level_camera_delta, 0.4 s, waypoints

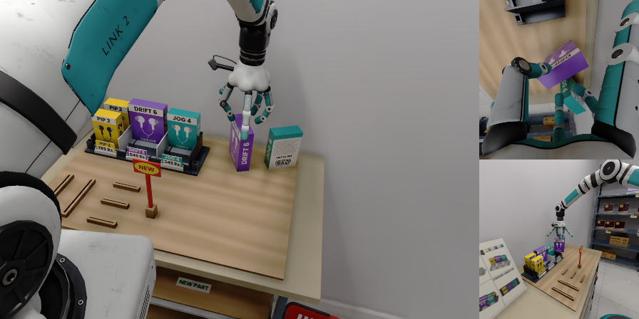R 57 470 768, -1 100 0, 96 0 27, 53, tips 0 -35 147, 111 -36 131, 20 28 146, -20 28 146, -113 -37 129. Base. Camera 637, 6 63 78, 100 -9 0

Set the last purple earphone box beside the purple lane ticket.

R501513500500501500501t500500500i502499498m499500500r500500500l500500500 B500500500
